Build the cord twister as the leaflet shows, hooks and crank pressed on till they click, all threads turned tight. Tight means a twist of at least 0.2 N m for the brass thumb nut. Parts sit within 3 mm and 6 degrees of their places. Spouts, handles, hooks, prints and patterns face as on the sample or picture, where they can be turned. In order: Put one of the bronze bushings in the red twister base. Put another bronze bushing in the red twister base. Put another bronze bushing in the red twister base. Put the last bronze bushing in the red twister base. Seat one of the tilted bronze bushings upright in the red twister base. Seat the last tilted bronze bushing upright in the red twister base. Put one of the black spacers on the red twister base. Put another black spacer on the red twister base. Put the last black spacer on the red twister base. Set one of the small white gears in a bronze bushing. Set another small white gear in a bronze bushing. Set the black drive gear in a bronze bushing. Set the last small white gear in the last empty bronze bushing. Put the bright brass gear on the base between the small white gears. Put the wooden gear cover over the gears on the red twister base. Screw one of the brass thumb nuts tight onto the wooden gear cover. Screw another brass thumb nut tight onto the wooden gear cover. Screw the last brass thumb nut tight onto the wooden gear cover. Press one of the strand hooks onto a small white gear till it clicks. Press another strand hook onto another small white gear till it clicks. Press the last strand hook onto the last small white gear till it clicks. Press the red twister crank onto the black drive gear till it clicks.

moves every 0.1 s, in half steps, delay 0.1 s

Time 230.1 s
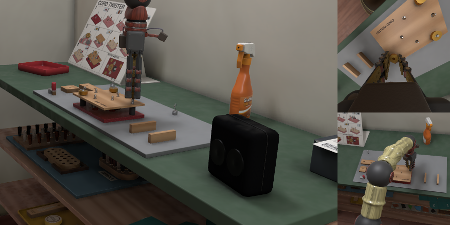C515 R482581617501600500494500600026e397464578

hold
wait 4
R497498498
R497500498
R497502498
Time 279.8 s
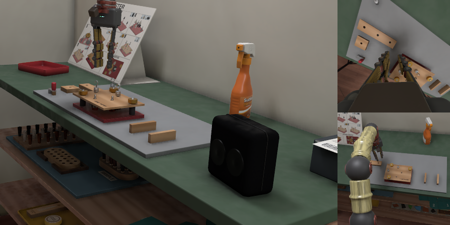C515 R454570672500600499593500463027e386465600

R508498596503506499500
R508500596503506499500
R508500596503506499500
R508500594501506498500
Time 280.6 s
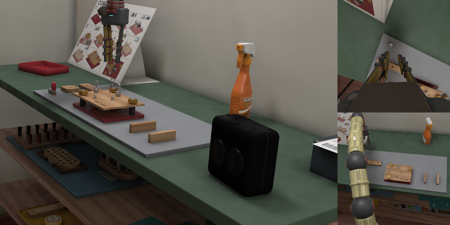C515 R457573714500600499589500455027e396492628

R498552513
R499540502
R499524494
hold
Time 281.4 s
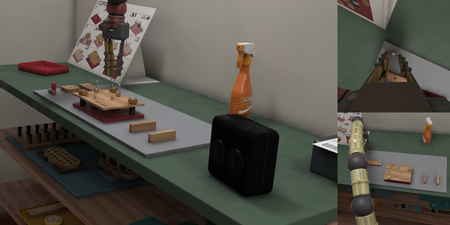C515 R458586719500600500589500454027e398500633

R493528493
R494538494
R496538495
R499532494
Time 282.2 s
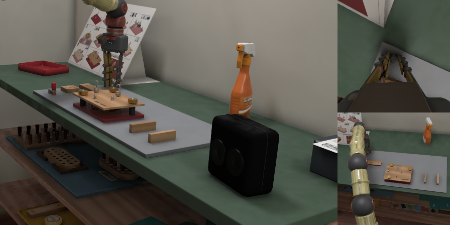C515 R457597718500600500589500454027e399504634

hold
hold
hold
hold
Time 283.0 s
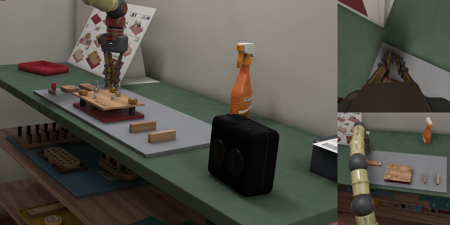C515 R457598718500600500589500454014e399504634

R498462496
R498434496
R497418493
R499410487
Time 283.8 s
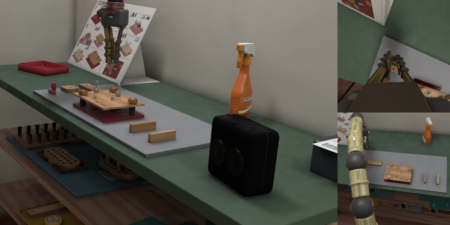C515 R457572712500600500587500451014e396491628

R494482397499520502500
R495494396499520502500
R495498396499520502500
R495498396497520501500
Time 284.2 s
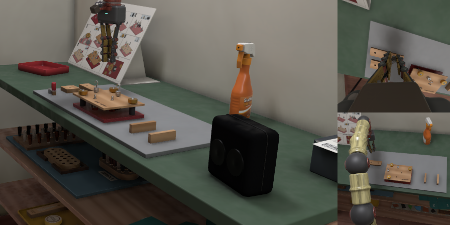C515 R456569690500600501579500439014e391475613

R495496396498520499500
R493494395500520500500
R493494395499520502500
R495494396497520501500
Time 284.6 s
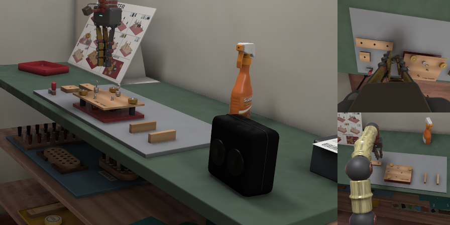C515 R455569668500600501569501428014e386465598

R495496396497520501500
R495496396498520499500
R493498395500520500500
R494498397499520502500
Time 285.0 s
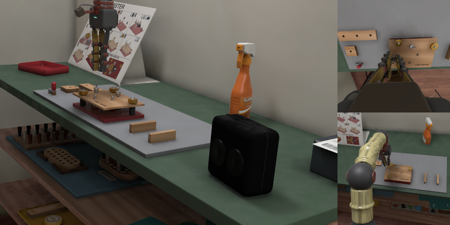C515 R454569645500600501557500418014e381458585

R496504401497518501500
R497524421497514501500
R496542445497510501500
R498544470
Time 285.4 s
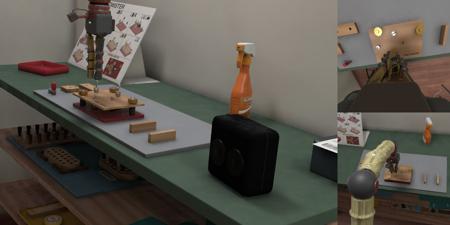C515 R453573626499600500547501412014e377454576

R501532488
R498518496
hold
hold
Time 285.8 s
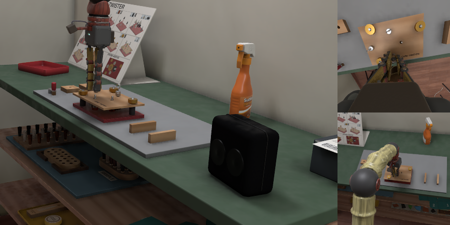C515 R453580625500600499546500411014e379456576

hold
hold
R501502498
R502506497
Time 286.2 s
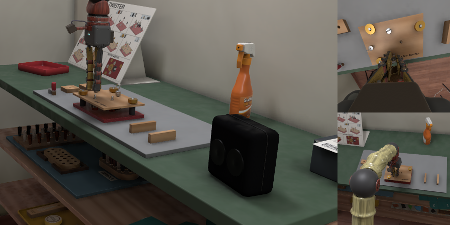C515 R453580624500600499546500411014e379456576

R502508497
R499506497503498499500
R498506496
R498506496500500500500
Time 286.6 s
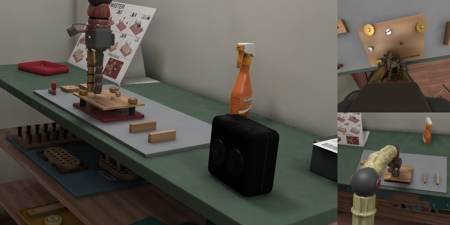C515 R454582624500600500547500412014e380456576

R499506497
R498508499
R498508499
R498506496
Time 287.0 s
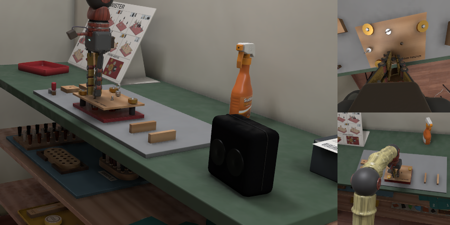C515 R454585625500600500546500411014e380457577

R498502496
hold
hold
R498506496
R496514495
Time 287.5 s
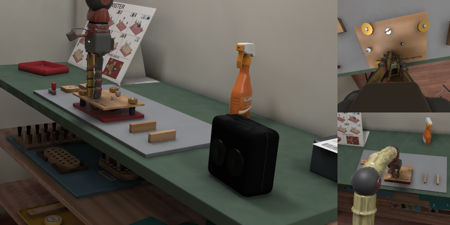C515 R453585624500600500546500411014e381457577

R494522494
R493530493
R491538492
R489544491
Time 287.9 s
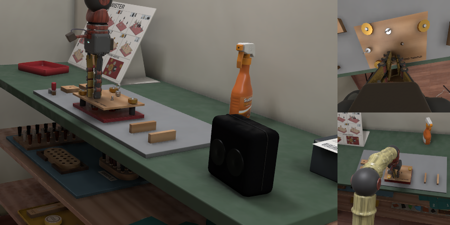C515 R453586624501600501546500411014e381457577

R489546491
R491540492
R493528493
R496516495
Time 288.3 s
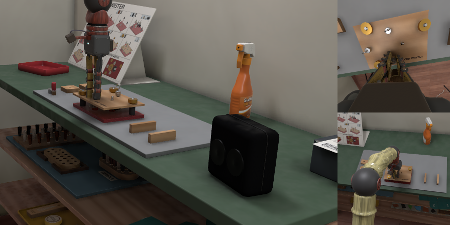C515 R453587624500600501546500411014e382458578

R498504496
R501496496
hold
R498494496
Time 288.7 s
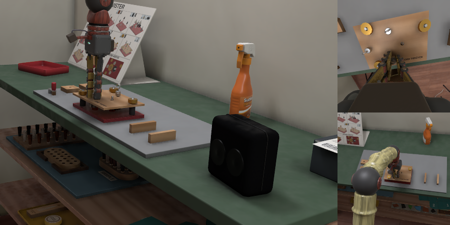C515 R454587624499600500547500411014e382458578

hold
hold
R498496496
hold
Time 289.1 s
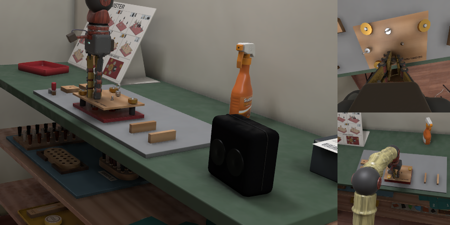C515 R453586624500600500546500411014e381458577

R499494497
R499492497
R501490498
hold
hold
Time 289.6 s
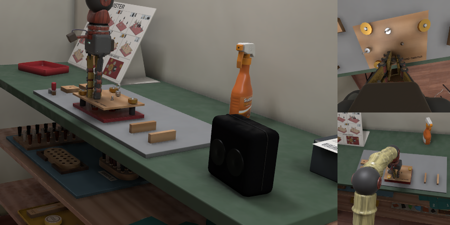C515 R453586624499600500546500411014e381458577

R498496496500500500500
hold
hold
hold
R499496497
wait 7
R499496497500500500513
hold
hold
hold
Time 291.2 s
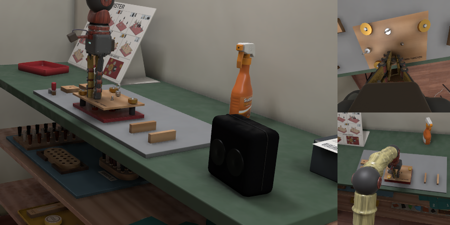C515 R454586624499600499546500411014e382458578

R498498496
hold
R498496496
R499474497501500498500
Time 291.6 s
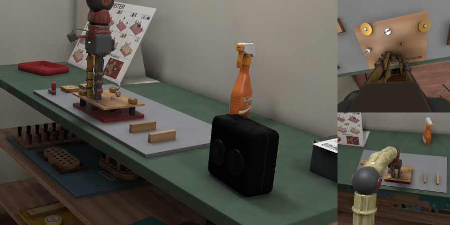C515 R454586624499600499546500411027e382458578

R498450499
R494432501
R490430508500502500500
R471446533500520500500
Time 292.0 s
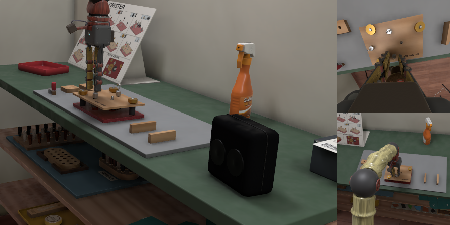C515 R453578625500600500546500411027e377455575

R449470560500542500500
R436488575500556500500
R431494579500562500500
R429498578500564500500
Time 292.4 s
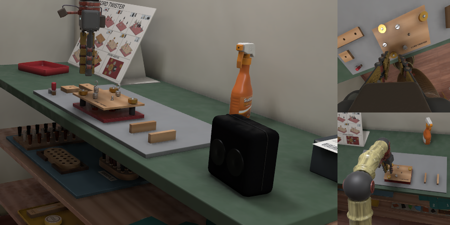C515 R444570636500600500521500402027e372453577

R430496576503566499500
R431498575503566499500
R432498577502564501500
R431498579502564501500
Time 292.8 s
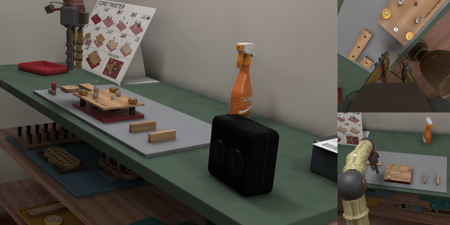C515 R429570654501600499473500404027e368453583

R432498577502564501500
R435508572503564499500
R441520564503562499500
R456538548502542501500
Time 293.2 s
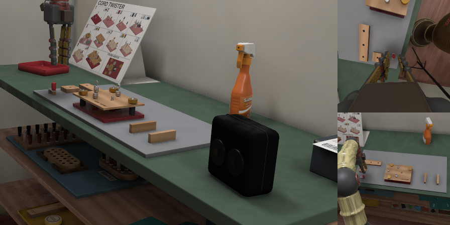C515 R414571671501600499431500427027e365455591

R473552530502520501500
R487552513
R494538501
R498520496
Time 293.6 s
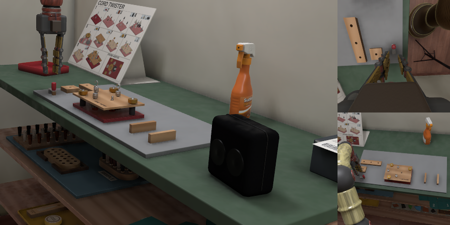C515 R407581680500600499418500443027e366460599

hold
hold
hold
R499514494
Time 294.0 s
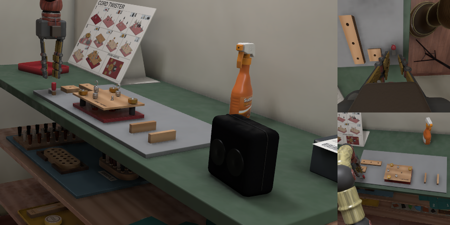C515 R407584680500600500418500442027e366460600

R499532494
R499544494
R499542497
R498536496
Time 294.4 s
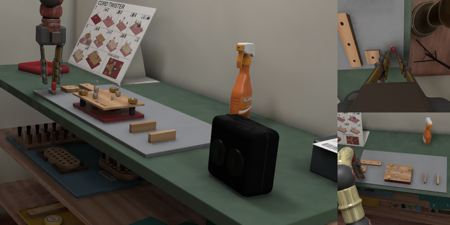C515 R407591679500600500418500442027e368463602

R498528496503500499473
R499516494
hold
R499498497500500500500
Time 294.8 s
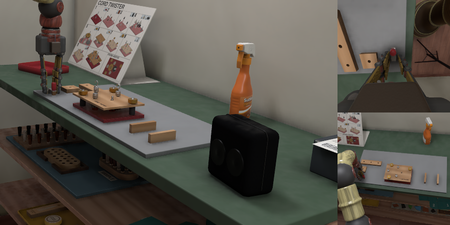C515 R407598679500600500418500442027e369465604

hold
hold
hold
hold
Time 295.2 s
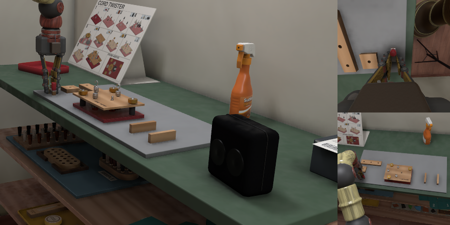C515 R407598679500600500418500442015e369465605

hold
R499480497
R499460497
R499438497
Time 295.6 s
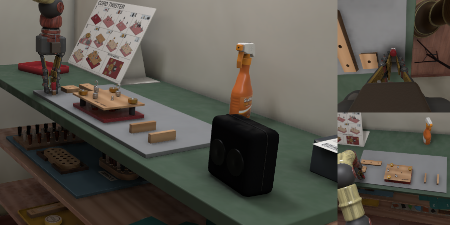C515 R407597679500600500418500442014e369465604

R501424496
R506414492
R514414486
R531428468499498502500
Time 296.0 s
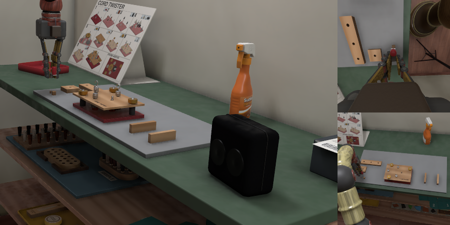C515 R408582679500600501418501442014e366459598

R549444451499496502500
R562468438500496500500
R570484431498494499500
R571494429498494499500
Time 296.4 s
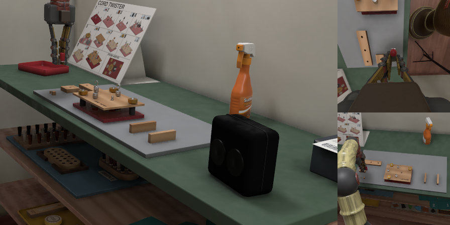C515 R418570670499600501420500441014e366455590

R571496429498494499500
R572498428498494499500
R572498428499494497500
R572498428499494497500
